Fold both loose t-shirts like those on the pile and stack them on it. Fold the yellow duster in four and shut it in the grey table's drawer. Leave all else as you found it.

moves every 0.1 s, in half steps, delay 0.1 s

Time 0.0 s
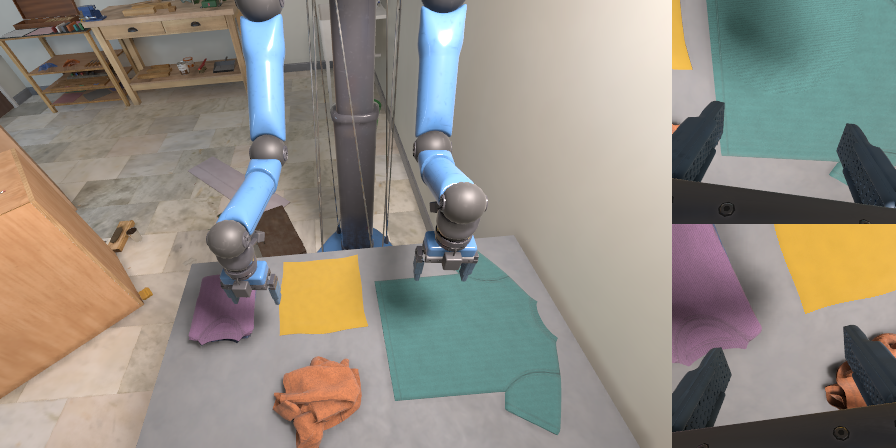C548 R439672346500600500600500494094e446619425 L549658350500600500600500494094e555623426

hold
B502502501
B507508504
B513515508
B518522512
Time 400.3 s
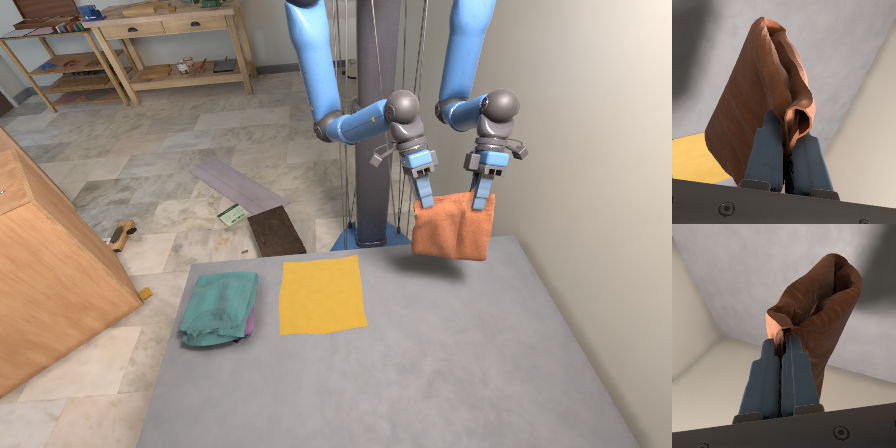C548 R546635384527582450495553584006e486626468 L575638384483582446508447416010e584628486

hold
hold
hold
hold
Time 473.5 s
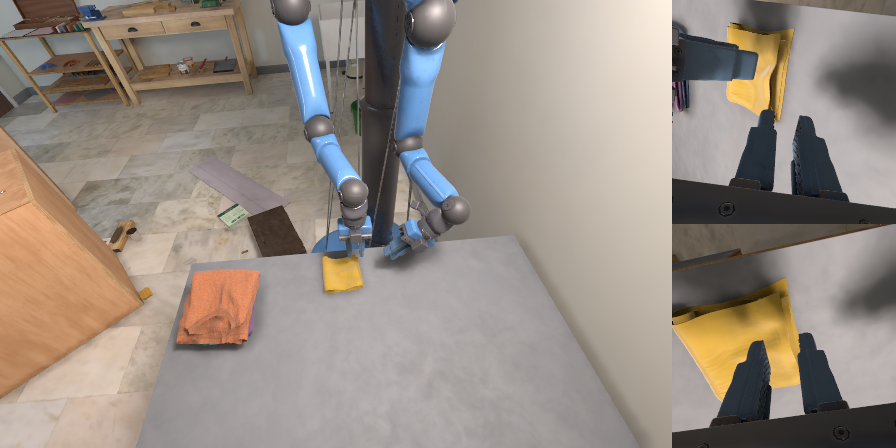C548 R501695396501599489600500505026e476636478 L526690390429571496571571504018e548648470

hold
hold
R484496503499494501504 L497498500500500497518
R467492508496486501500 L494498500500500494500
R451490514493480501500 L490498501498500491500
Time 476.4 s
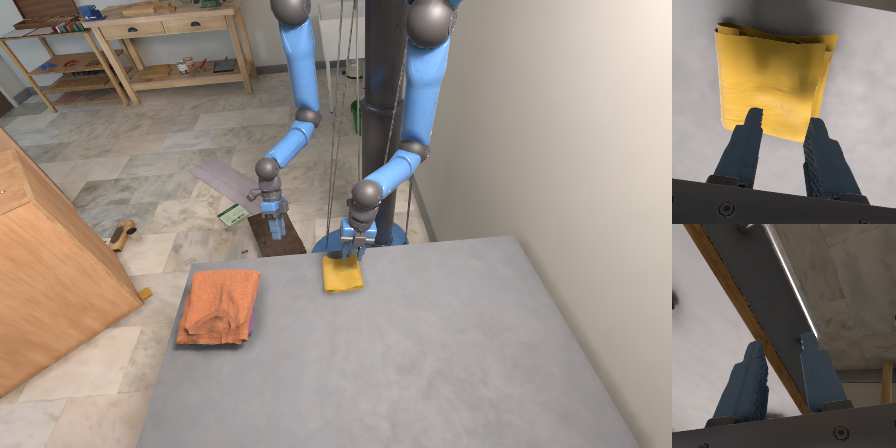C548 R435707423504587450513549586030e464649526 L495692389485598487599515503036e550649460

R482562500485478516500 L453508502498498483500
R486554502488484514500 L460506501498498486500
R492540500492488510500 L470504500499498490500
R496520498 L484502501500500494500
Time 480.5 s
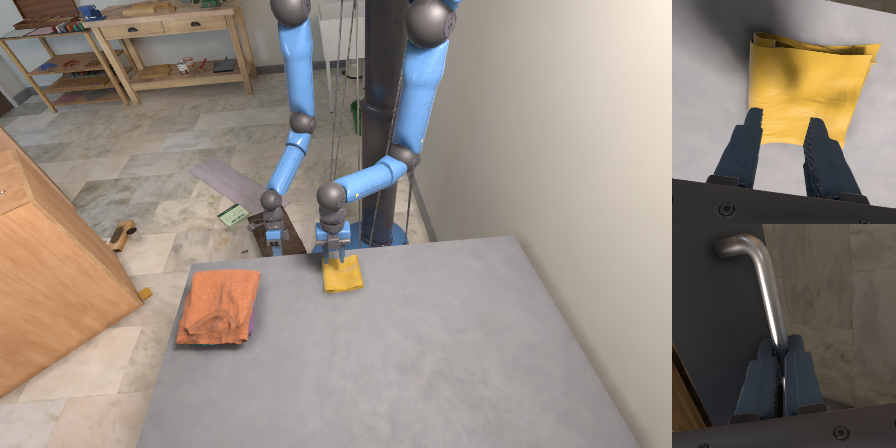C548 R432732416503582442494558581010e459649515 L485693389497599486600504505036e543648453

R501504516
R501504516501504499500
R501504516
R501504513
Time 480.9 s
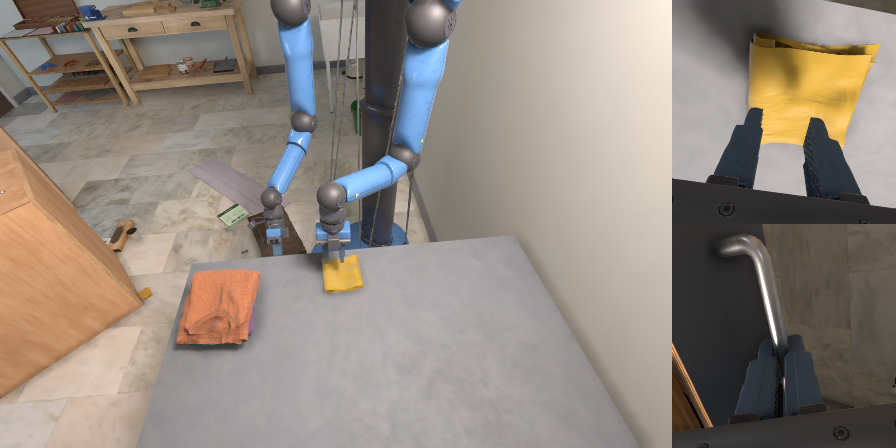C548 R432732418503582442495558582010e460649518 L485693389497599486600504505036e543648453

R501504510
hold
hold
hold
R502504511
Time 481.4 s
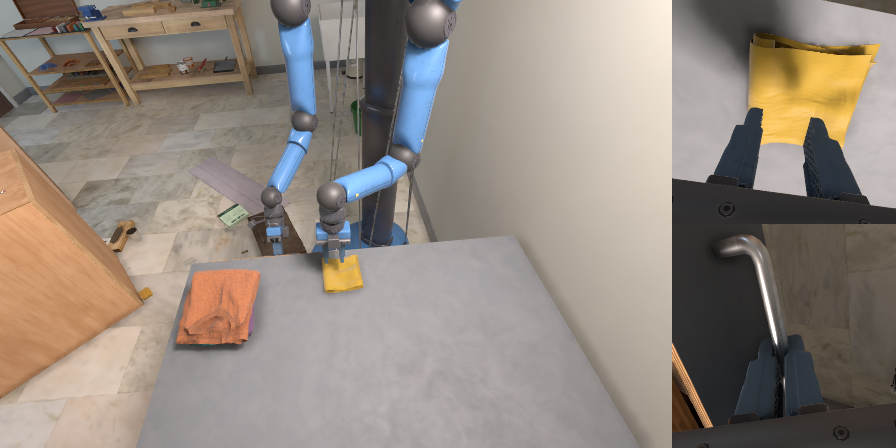C548 R432732419503582442495558582010e460649518 L485693389497599486600504505036e543648453

R500506521503504497500
R501506531
R501506540504504496500
R501506543
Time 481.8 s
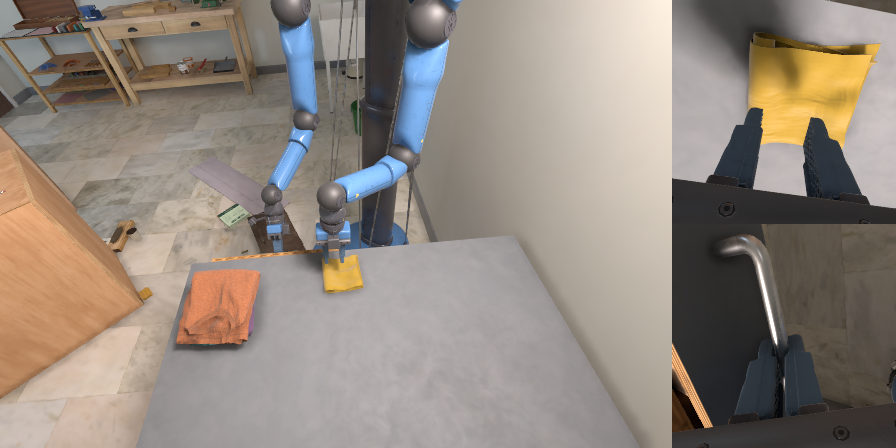C548 R432732424503582443495557582010e462649522 L485693389497599486600504505036e543648453

R501508543504504496500
R502508541506504495500
R502508541507506496500
R501508543
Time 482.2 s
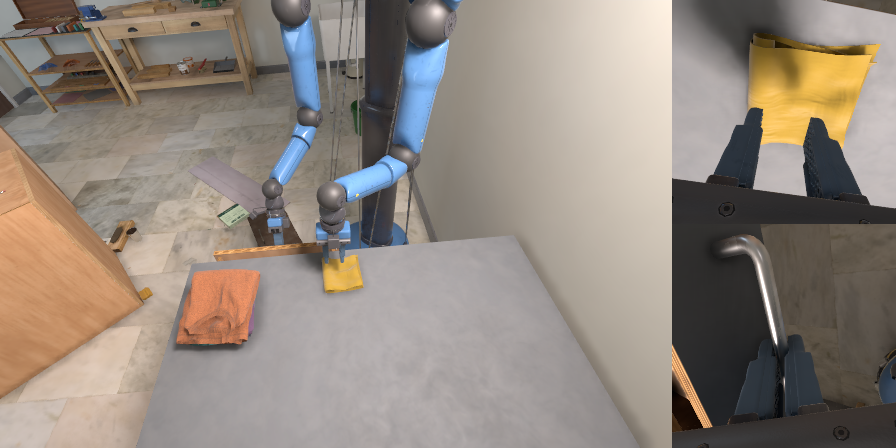C548 R431732433502583445495555583010e465649528 L485693389497599486600504505036e543648453

R502508544506504495500
R501508543507504496500
R502508541507504496500
R502508541506504495500
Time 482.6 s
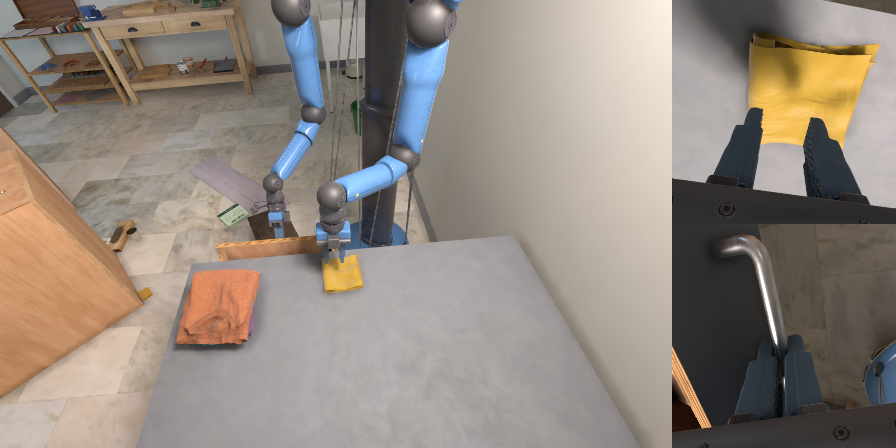C548 R430732442502585447495553585010e469648532 L485693389497599486600504505036e543648453

R502508544507504493500
R502508544509504495500
R502508541
R504508534506504495500
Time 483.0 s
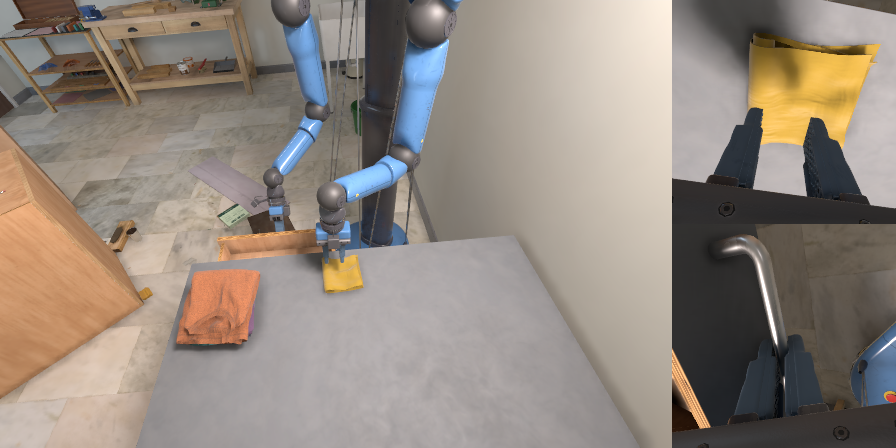C548 R430732449502586450495550586010e473647536 L485693389497599486600504505036e543648453

R504508526
R503508516
hold
hold
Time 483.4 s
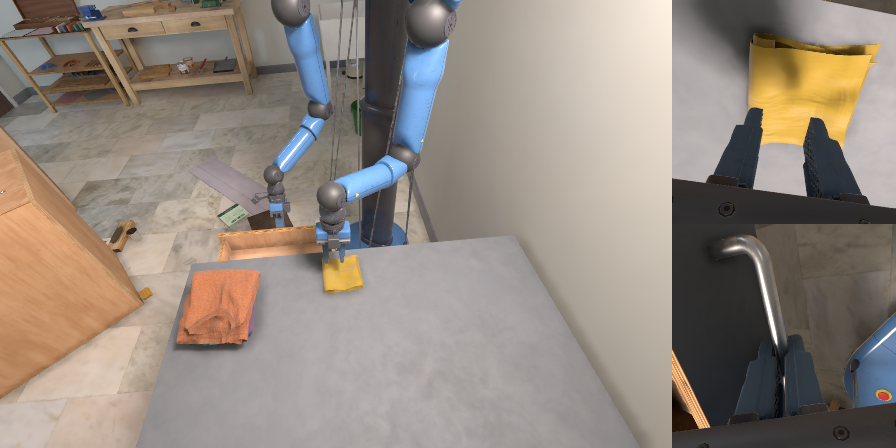C548 R430732452502587451495549587010e474647537 L486693389497599486600504505036e543648453

hold
R504508507
R504508513506504495500
R505508517
R505508517506504495500
R505508517
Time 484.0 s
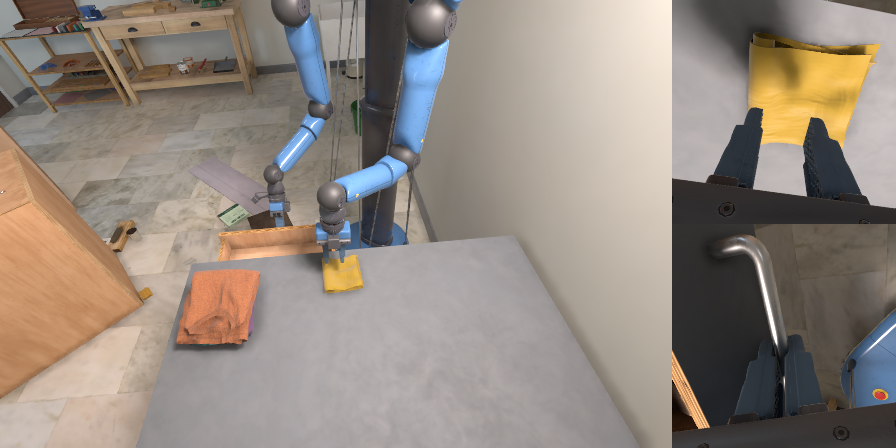C548 R430732454502588452494548587010e475647538 L485693389497599486600504505036e543648453

R505508517505506493500
R505508517505506493500
R505508517506506495500
R505508517
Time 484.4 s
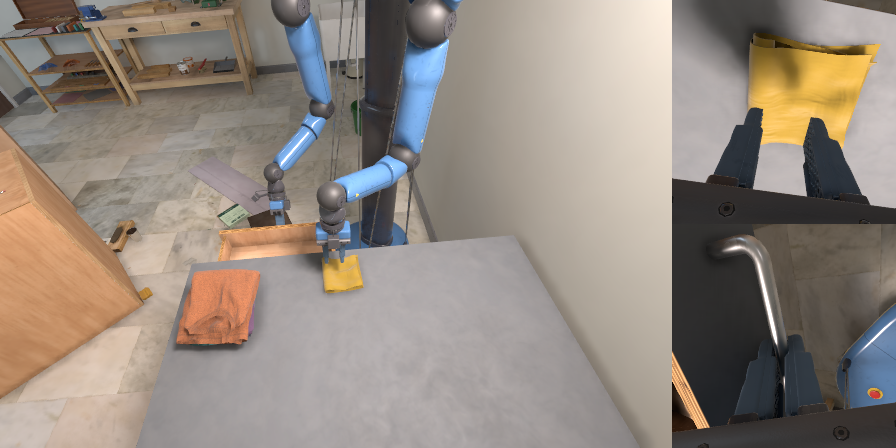C548 R430732456501588453495547588010e476646538 L485693389497599486600504505036e543648453

R505508517505504493500
R506508519505504493500
R506508519506506492500
R505508517
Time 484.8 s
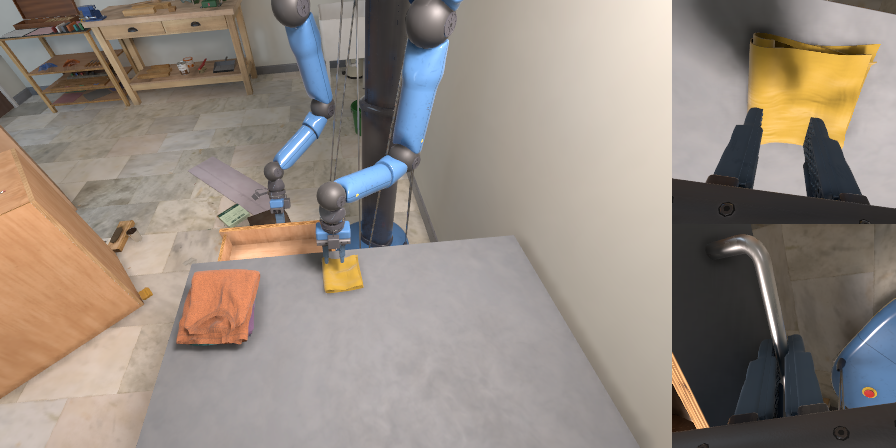C548 R429732459501589455494545589010e477646539 L485693389497599486600504505036e543648453

R505506517505506493500
R505506517505506493500
R505506517505506493500
R505506517506506492500
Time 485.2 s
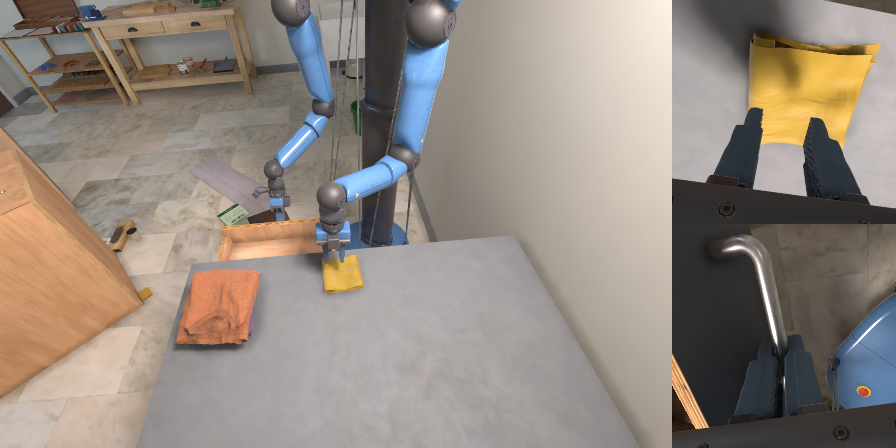C548 R429732461501590456495544590010e479646539 L485693389497599486600504505036e543648453

R505506517
R506506516505506493500
R505506517505506493500
R506506519506506492500
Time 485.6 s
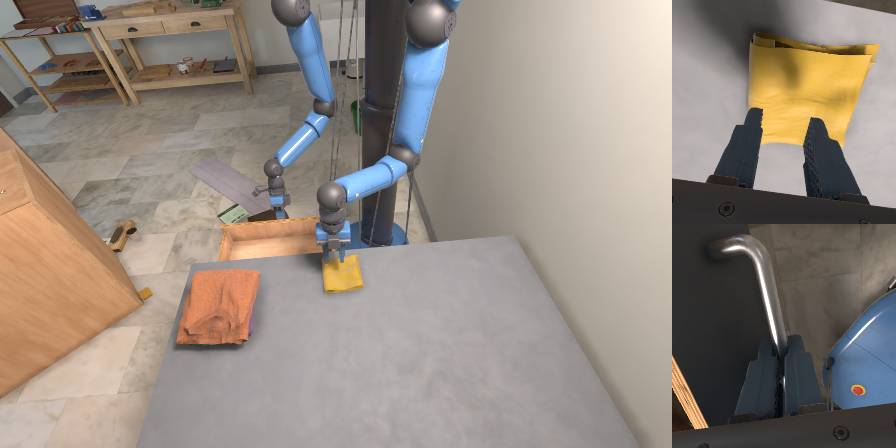C548 R429732464502591458494542590010e480645540 L485693389497599486600504505036e543648453

R506506519
R506506516505506493500
R506506516505506493500
hold
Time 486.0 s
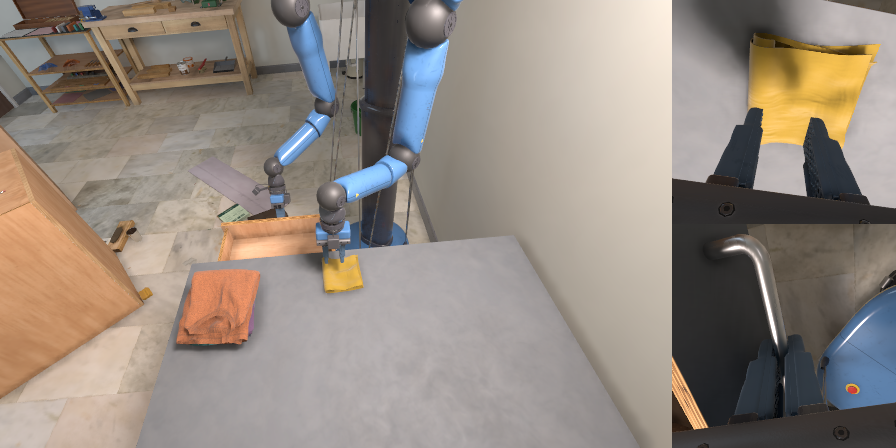C548 R429733467502591459494541591010e481645540 L485693389497599486600504505036e543648453

R507506507
hold
hold
L490504498501500499500
L480510496503498497500
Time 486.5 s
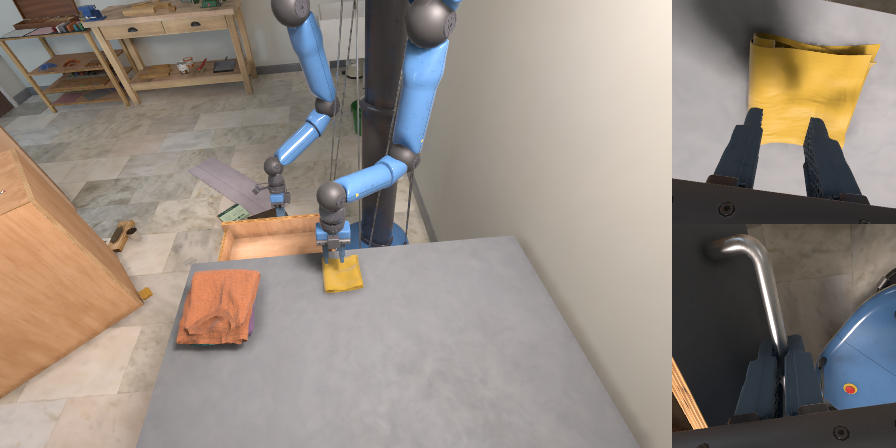C548 R429733467502592460494540591010e481645540 L485694389497599487600503505036e542648452

L473518494506498495500
L472526493507500493500
L476530492507500493500
L483532493507498493500
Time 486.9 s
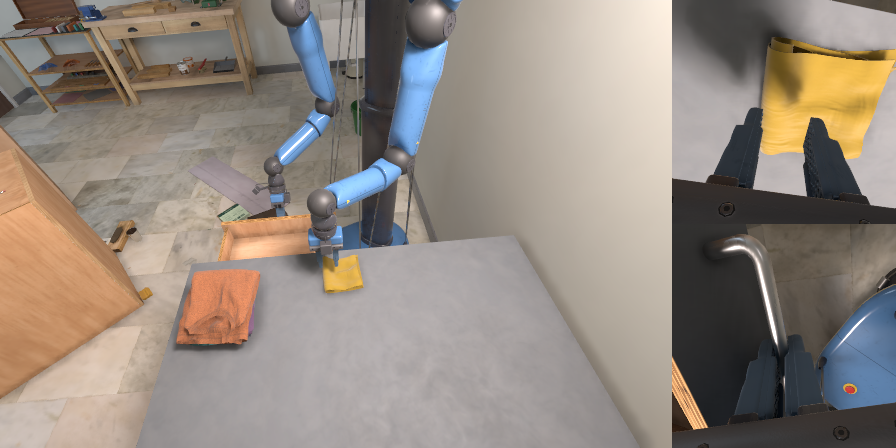C548 R429733467502592460494540591010e481645540 L479698388501600491600499505036e536647447

L490534495507500496500
L495536497509500498500
L497532497507500499500
L500524500504500499500
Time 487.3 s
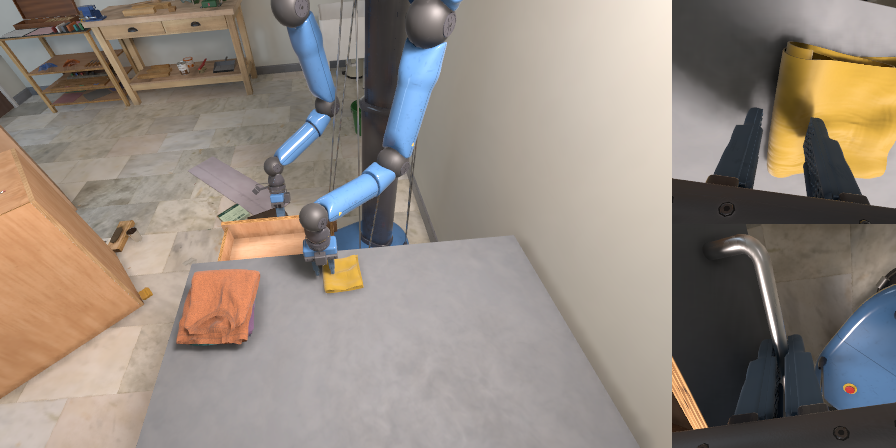C548 R429733467502592460494540591010e481645540 L477706387505600497600495506036e532645443

L500512500
hold
hold
L501500501
L501502501
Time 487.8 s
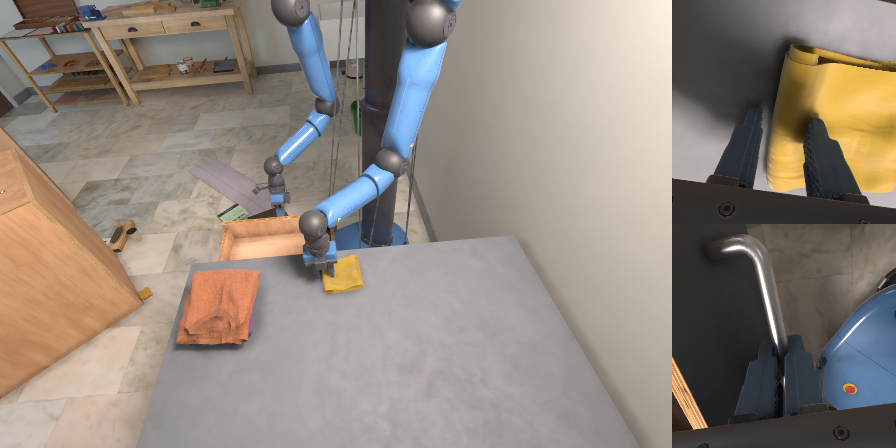C548 R429733467502592460494540591010e481645540 L477709386505600498600495506036e532645443

L500504500
L500506500
L500506500
L500506500
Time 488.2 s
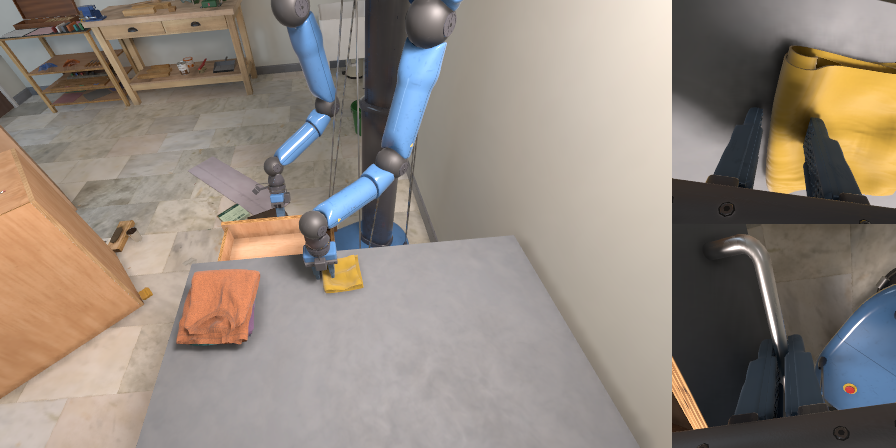C548 R429733467502592460494540591010e481645540 L477710387505600498600495506036e532645443

L500504500
L500506500
hold
hold
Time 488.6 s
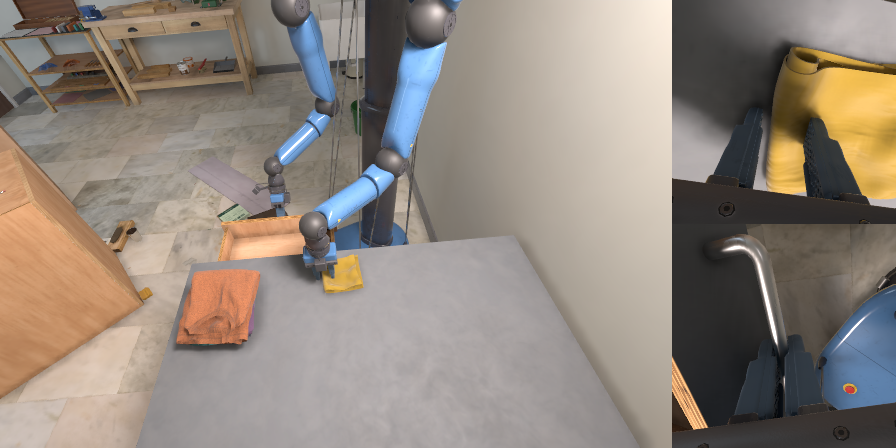C548 R429733467502592460494540591010e481645540 L477710386505600498600495506036e532645442

L503504500500500500495
hold
L506506500500500500490
hold
L507506502500500500485
L506506500
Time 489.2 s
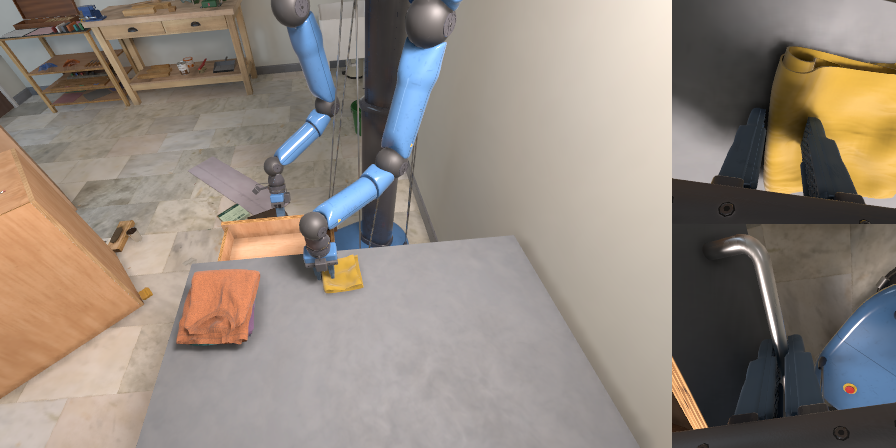C548 R429733467502592460494540591010e481645540 L478710387506600498600494506021e532645443

L506506500501500501492
L507506502
L508506500500500500496
L508506500
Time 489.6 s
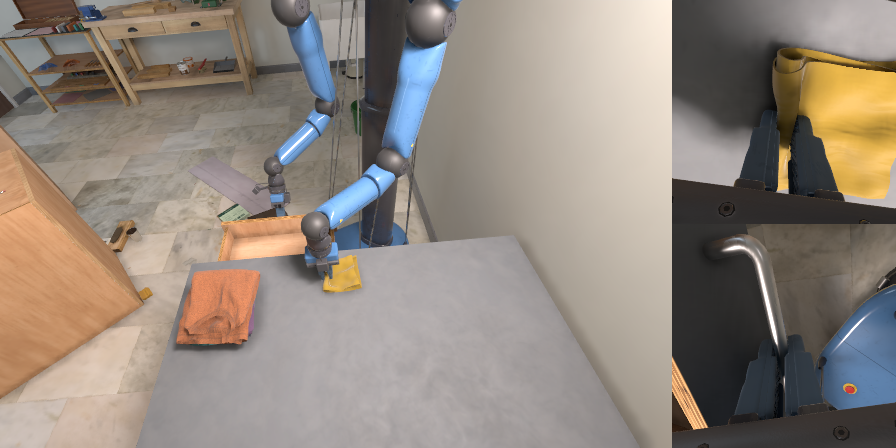C548 R429733467502592460494540591010e481645540 L479710386505600499600495506012e533645443

L507508502500500500494
L507506502500500500494
L510506502500500500495
L510506502499500499495
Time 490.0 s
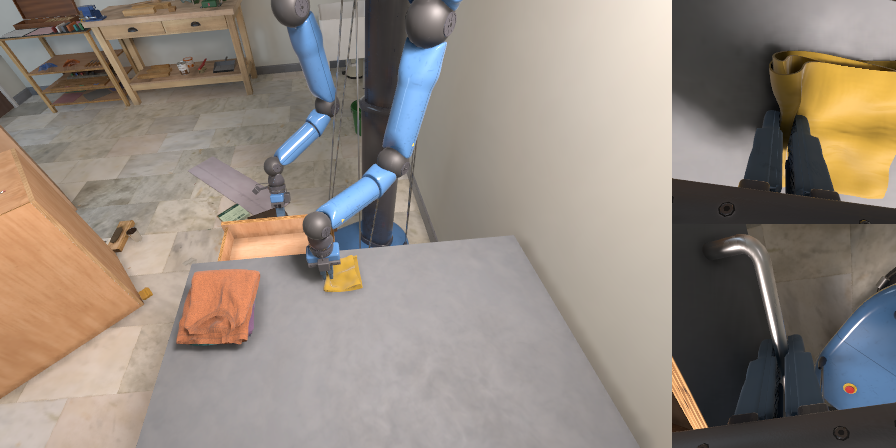C548 R429733467502592460494540591010e481645540 L480710386505600498600495506010e534646444

L507506502500500497495
hold
L504508502
L504506502500500500500
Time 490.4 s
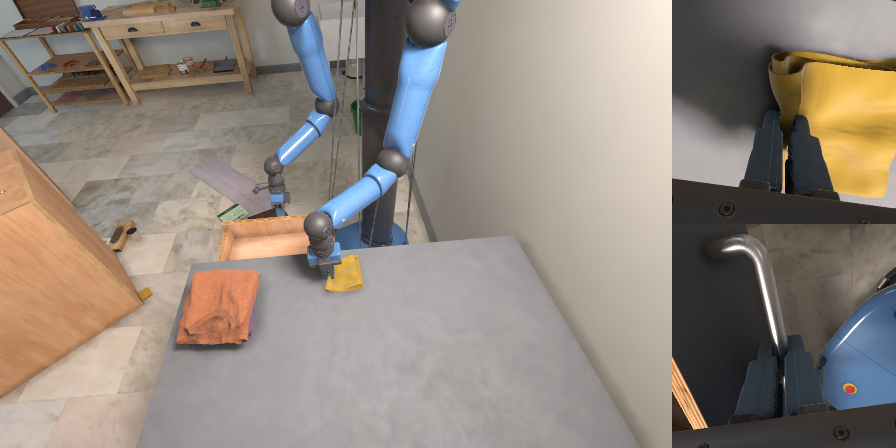C548 R429733467502592460494540591010e481645540 L480710386505600498600495506010e534646444

hold
L504508502
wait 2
L506492500499500501500
L513482502497500503500
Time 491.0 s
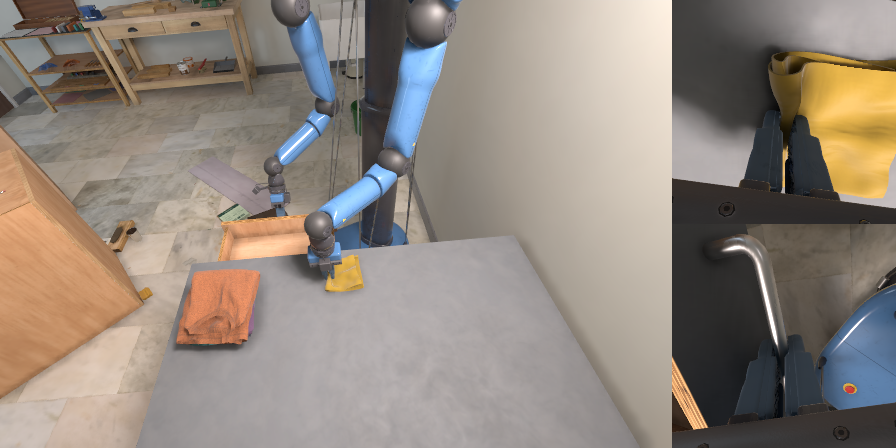C548 R429733467502592460494540591010e481645540 L481709386505600498600496506010e534646444

L514468504497502505500
L514452504495502507500
L511444503491500502500
L508444506489500499500
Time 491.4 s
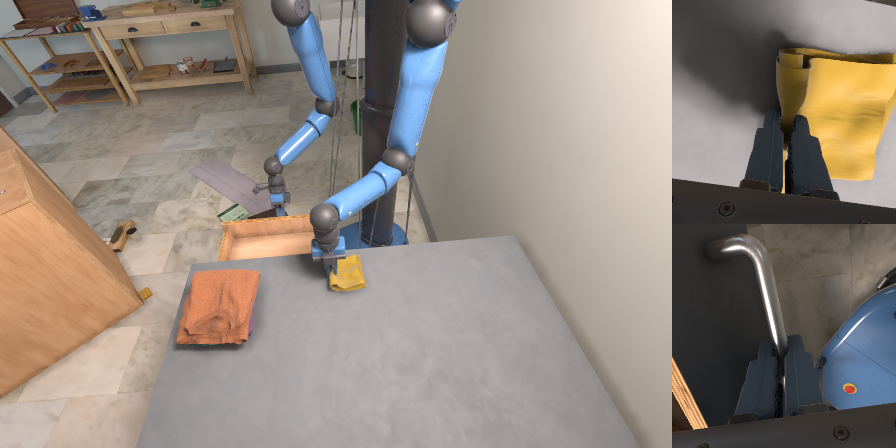C548 R429733467502592460494540591010e481645540 L484702387501600494600500505010e539647448

L504444507489500499500
L502446509489500499500
L494450514489500499500
L486454518490500498500
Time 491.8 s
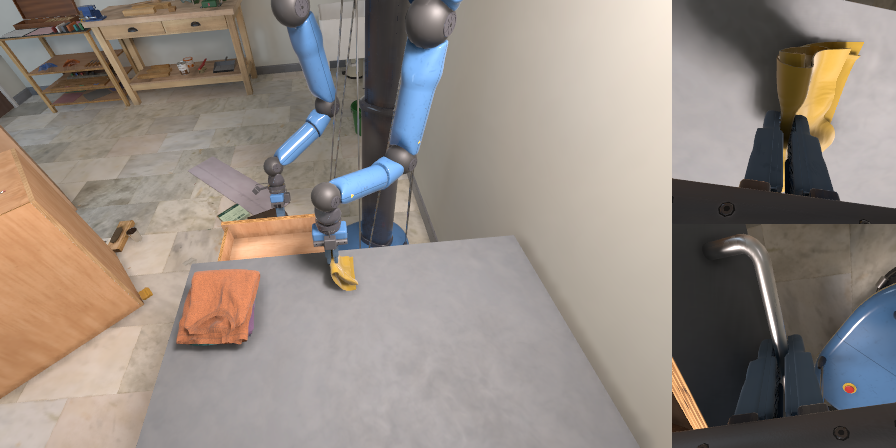C548 R429733467502592460494540591010e481645540 L484689389501599485600500505010e541648451

L472458523492500500500
L460464525492500500500
L456478529494500500500
L457490530497500500500
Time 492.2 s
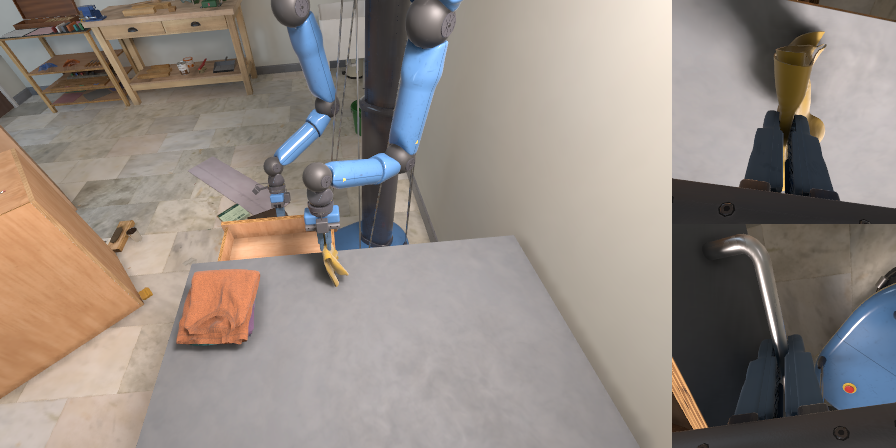C548 R429733467502592460494540591010e481645540 L477681394502598478600500505010e538647451

L459498532
L457500533
L456500534
L456500534
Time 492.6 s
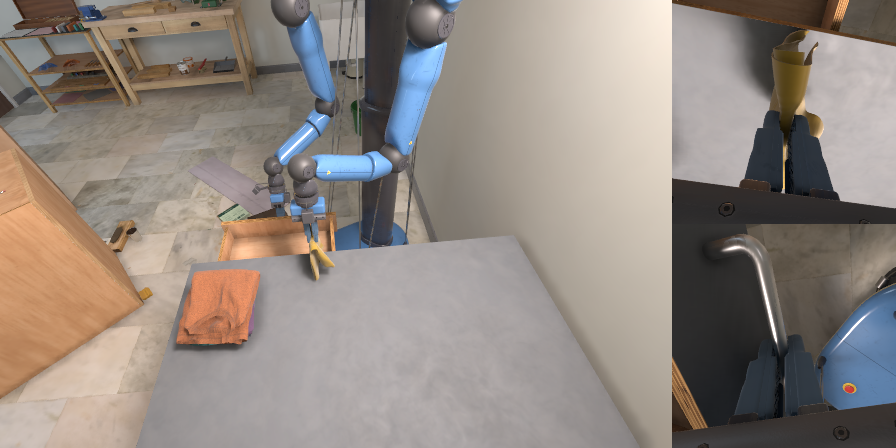C548 R429733467502592460494540591010e481645540 L466680402502597478600499505010e533647451

L454500536
L454500536
L453500534
L454500533
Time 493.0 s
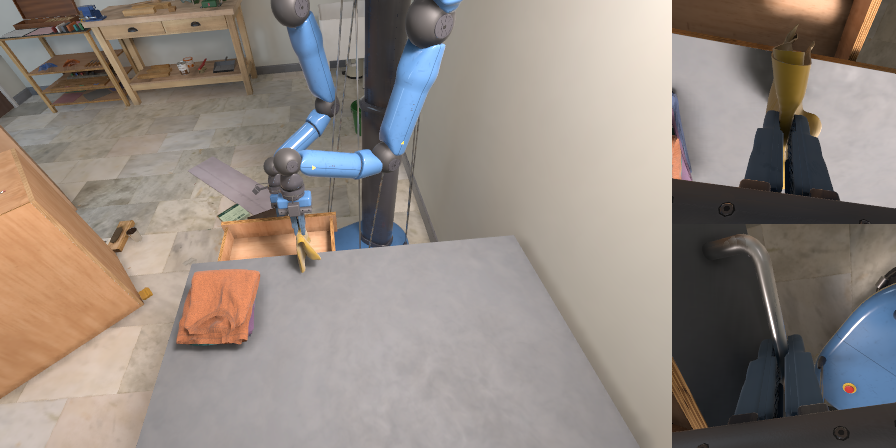C548 R429733467502592460494540591010e481645540 L457681409502597478600499505010e526645451

L454500533
L456502534
L456504534503500500500
L453508534504500502500
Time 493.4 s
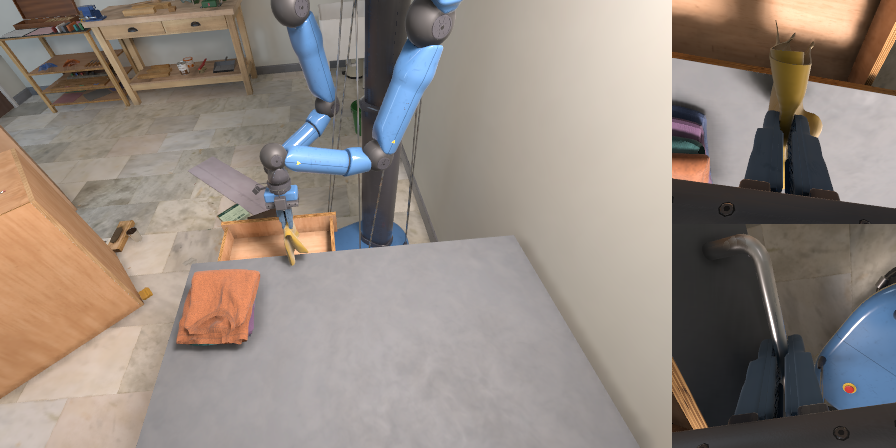C548 R429733467502592460494540591010e481645540 L447681416502598478600499505010e519643451

L453516537507500502500
L451520538
L454524536506500500500
L459528532507500502500
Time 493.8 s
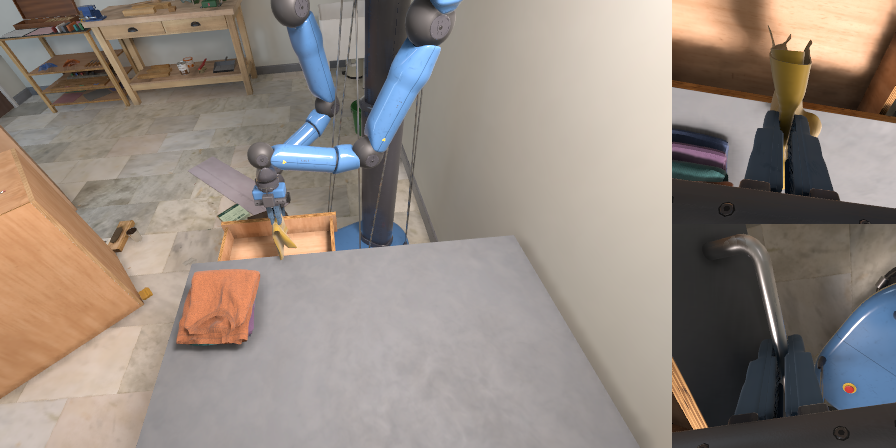C548 R429733467502592460494540591010e481645540 L436685424502598482600499505010e511640452

L463530525507500502500
L469532517506500500500
L477538510507502502500
L481542506508502506500
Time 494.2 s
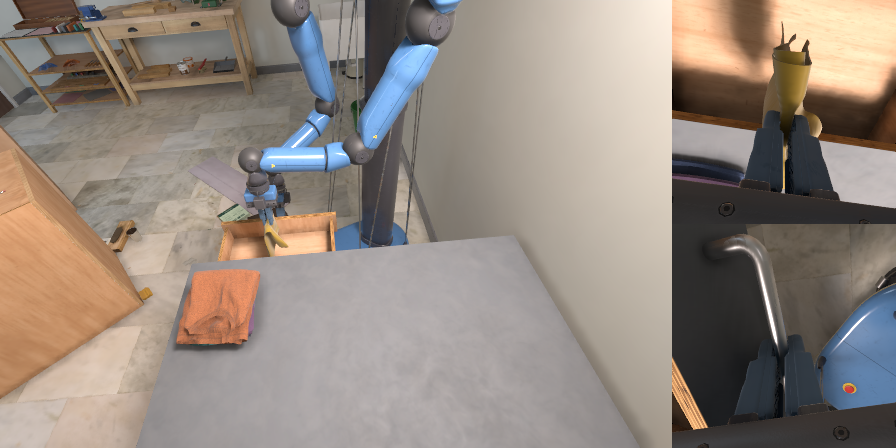C548 R429733467502592460494540591010e481645540 L428692429502599486600499505010e506637452

L484548503508500506500
L487552501510500505500
L493546501508500503500
L496534501505500503500
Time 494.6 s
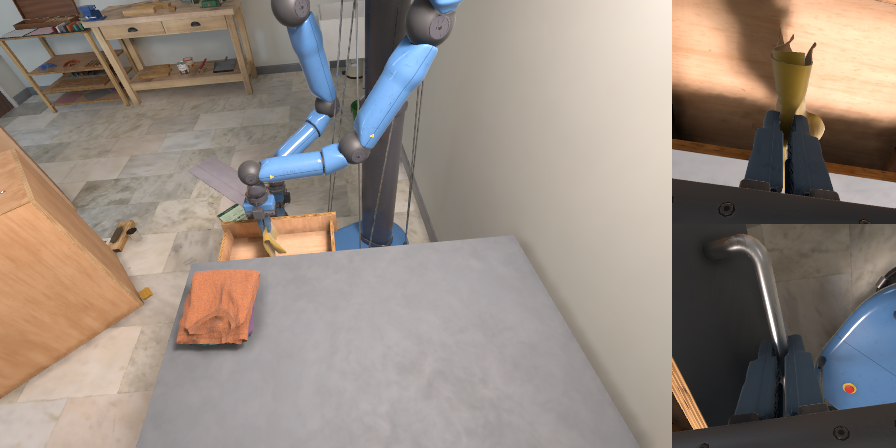C548 R429733467502592460494540591010e481645540 L425703429498600493600502505010e504635450

L499518501
hold
hold
hold
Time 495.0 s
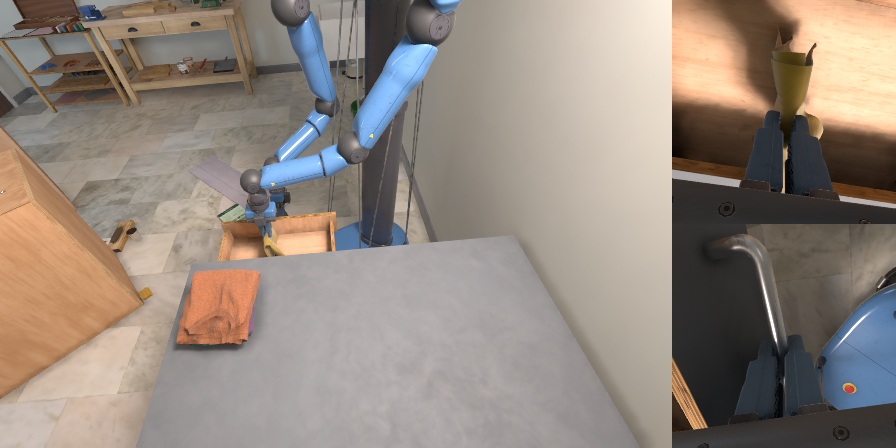C548 R429733467502592460494540591010e481645540 L425707429497600495600503505010e504635450

hold
hold
hold
hold
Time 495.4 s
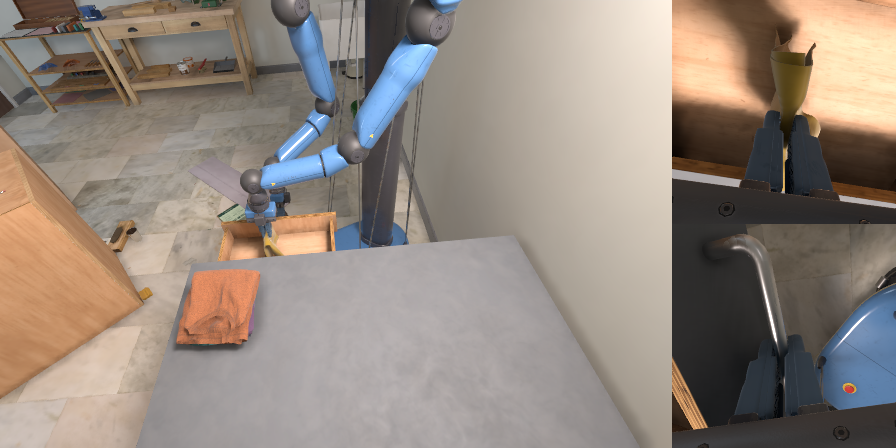C548 R429733467502592460494540591010e481645540 L425707429497600495600503505010e504635450

hold
hold
hold
hold
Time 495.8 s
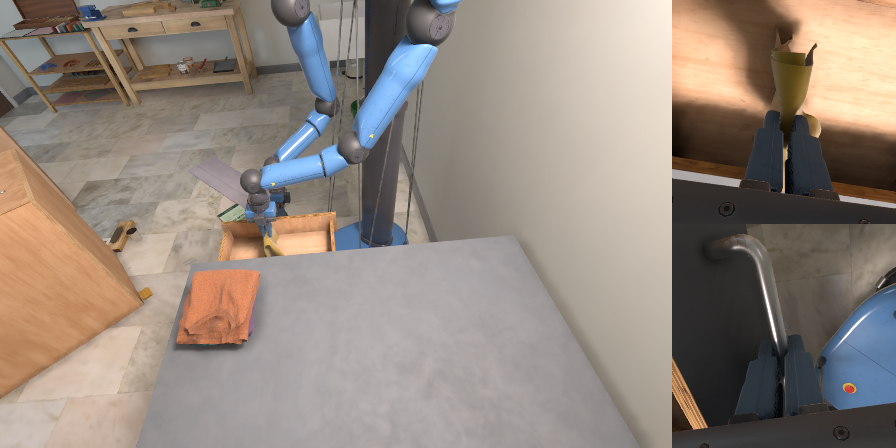C548 R429733467502592460494540591010e481645540 L425707429497600495600503505010e504635450

hold
hold
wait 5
L508494500
L518490502500500497500
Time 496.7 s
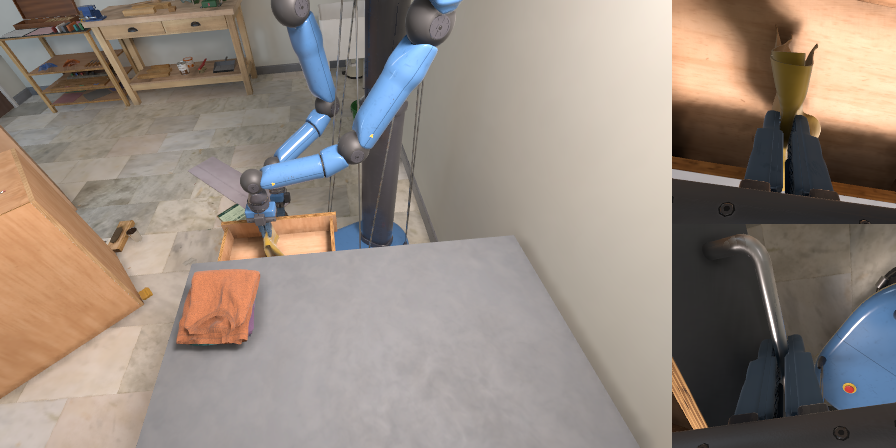C548 R429733467502592460494540591010e481645540 L425707429497600495600503505010e504636450

L532486503500500494500
L541484504500500492500
L544484504500500492500
L542484502500500492500
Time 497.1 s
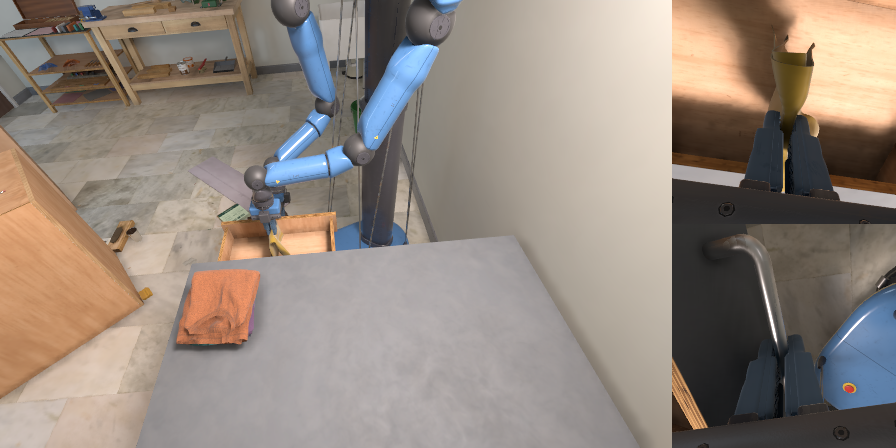C548 R429733467502592460494540591010e481645540 L432703430501600495600499505010e510639451

L544488501500500492500
L544490501500500492500
L545492502500498492500
L545492502500498492500
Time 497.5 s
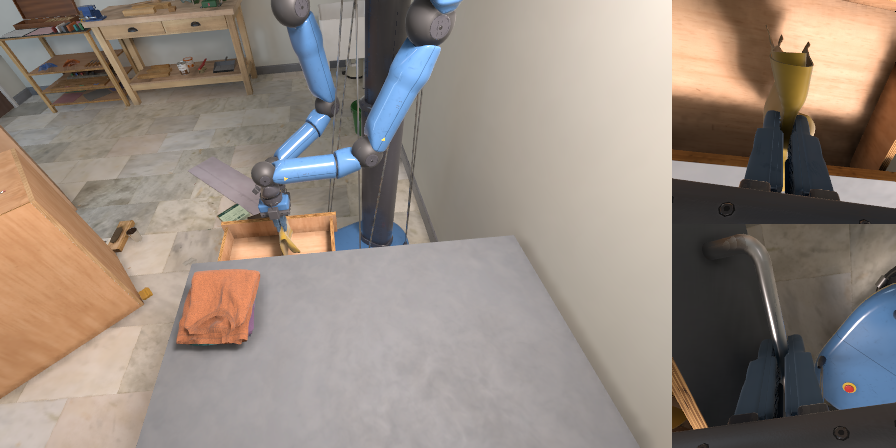C548 R429733467502592460494540591010e481645540 L442701431507600495600493505010e516642452

L545492502500500492500
L545494502500500492500
L537496502499500493500
L525498501
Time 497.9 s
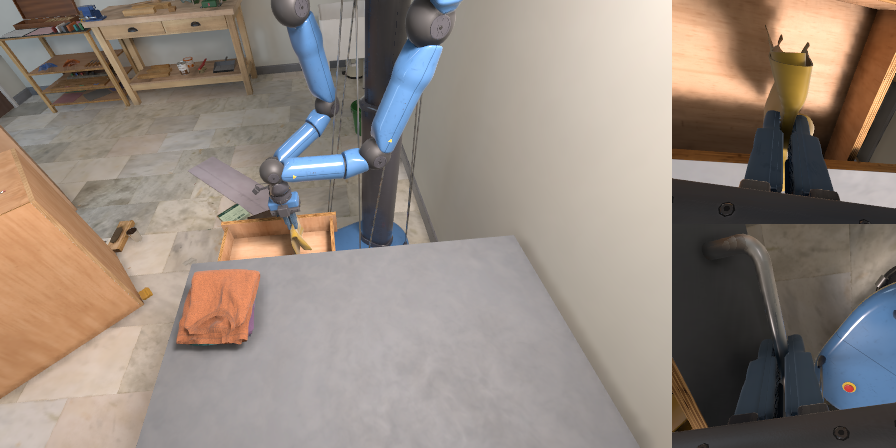C548 R429733467502592460494540592010e481645540 L452699431513599495599487506010e522644453

L514500501500500497500
hold
hold
hold
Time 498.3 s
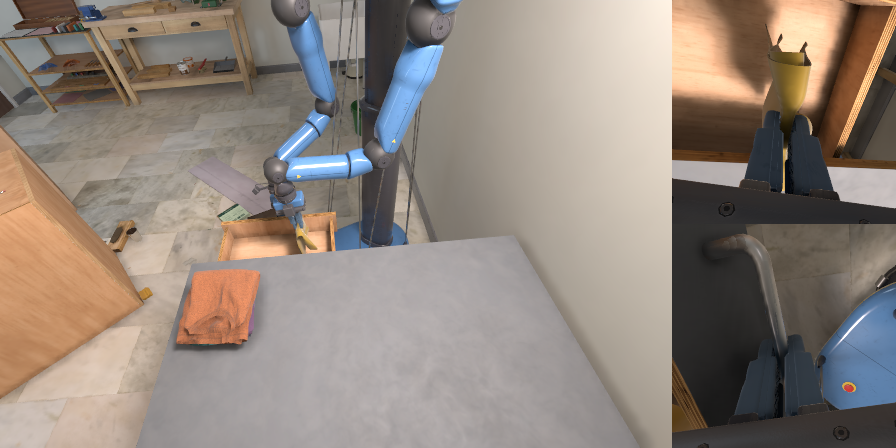C548 R429733467502592460494540592010e481645540 L454699431514599495599486506010e523644454

hold
hold
hold
hold
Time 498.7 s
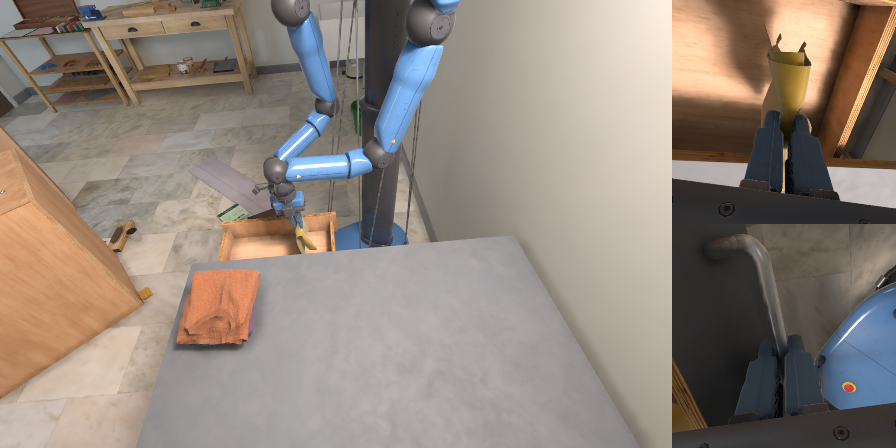C548 R429733467502592460494540592010e481645540 L454699431514599495599486506010e523644454

L500504500
R505504503e504512504 L500514500e500514500
Re507524507 L501522501e500526500
Re508530509 L501528501e500534500
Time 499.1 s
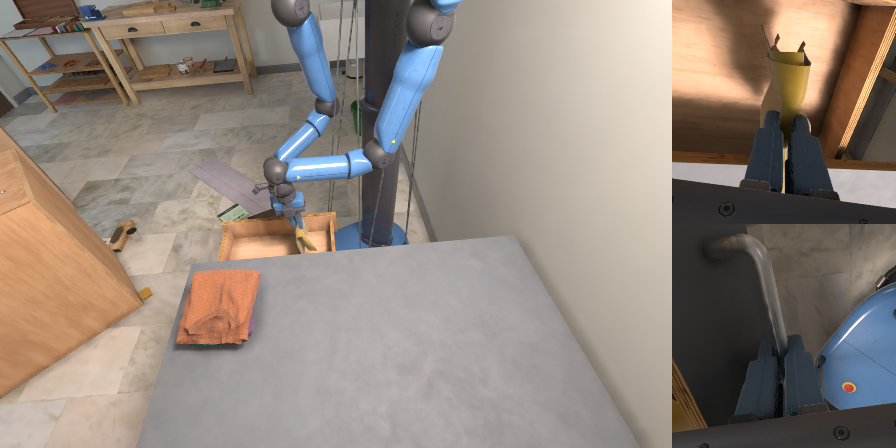C548 R429733468502592460494540592010e482647540 L454702431514599495599486506010e523647454

Re507530507 L500530500e500534500
Re507530507 L500532500e500532500
R507506502e505528506 L500528500e500530500
Re504522504 L501522501e500524500
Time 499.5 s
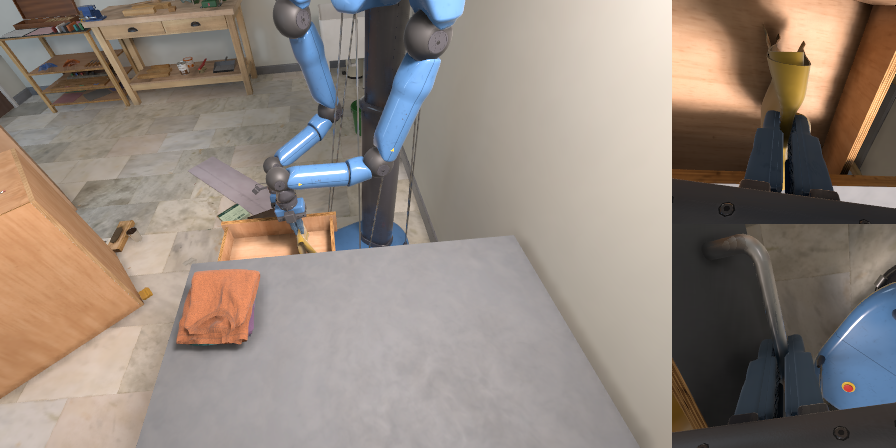C548 R429733468502592460494540592010e484654542 L454709431514599495599486506010e523654454

L503514500e500516500
hold
L500502500
hold
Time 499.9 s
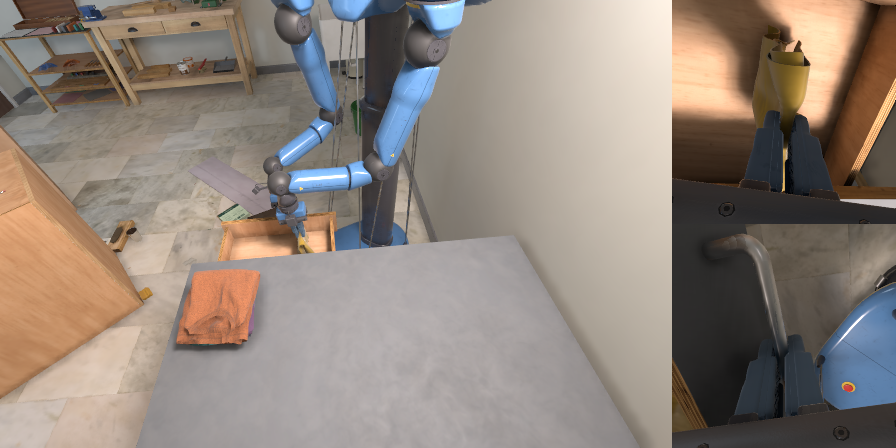C548 R429733468502592460494540592010e484656542 L454711431514599495599486506010e523656454

hold
hold
hold
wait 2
L496504498501500499500
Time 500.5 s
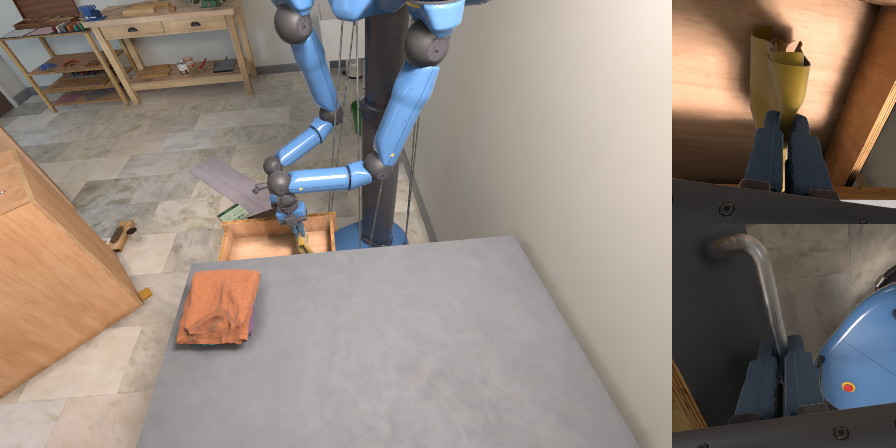C548 R429733468502592460494540592010e484656542 L454711431514599495599486506010e523656454

L492508497503500497500
L486512496504500499500
L482516498506500497500
L479518500504500499500
